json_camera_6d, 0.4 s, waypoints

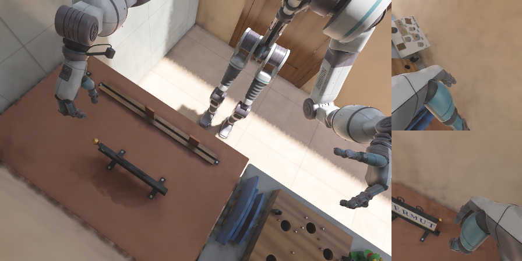R -364 -82 718, -4 44 90, -54 75 -39, 41, tips 21 27 154, 30 89 155, 6 88 154. L 423 132 607, -99 8 -12, -10 -98 18, 119, tips 21 13 152, 30 -130 154, 6 -130 154. Base. Camera 977, 15 -35 -92
{"right": {"position": [-0.364, -0.082, 0.718], "rotation": [0.842, 0.498, -0.209, -0.539, 0.749, -0.386], "gripper": 0.041, "thumb": [0.021, 0.027, 0.154], "index": [0.030, 0.089, 0.155], "middle": [0.006, 0.088, 0.154]}, "left": {"position": [0.423, 0.132, 0.607], "rotation": [0.102, -0.189, -0.977, -0.097, -0.979, 0.179], "gripper": 0.119, "thumb": [0.021, 0.013, 0.152], "index": [0.030, -0.130, 0.154], "middle": [0.006, -0.130, 0.154]}, "base": [0.000, 0.000, 0.000]}

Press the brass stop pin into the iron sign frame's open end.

{"right": {"position": [-0.365, -0.087, 0.717], "rotation": [0.842, 0.497, -0.210, -0.539, 0.751, -0.381], "gripper": 0.041, "thumb": [0.022, 0.027, 0.153], "index": [0.030, 0.088, 0.154], "middle": [0.006, 0.088, 0.154]}, "left": {"position": [0.423, 0.132, 0.607], "rotation": [0.101, -0.188, -0.977, -0.097, -0.979, 0.178], "gripper": 0.119, "thumb": [0.021, 0.013, 0.152], "index": [0.030, -0.130, 0.154], "middle": [0.006, -0.130, 0.154]}, "base": [0.000, 0.000, 0.000]}
